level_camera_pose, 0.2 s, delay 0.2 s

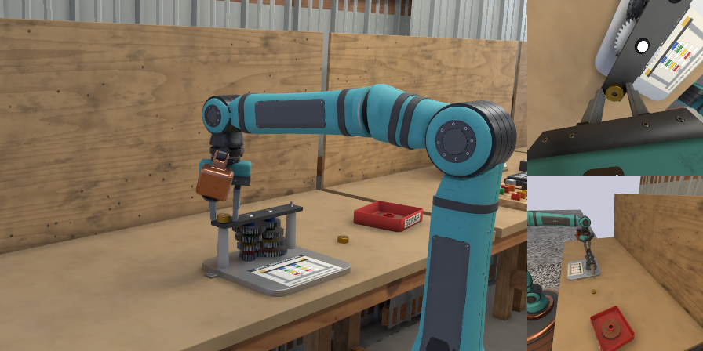R -75 388 1465, 0 100 0, 100 0 -4, 38. Camera 525, 1 20 98, 100 -3 0
R481597616500600500600500496038

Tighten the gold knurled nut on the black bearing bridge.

R481597616500600500600500505000
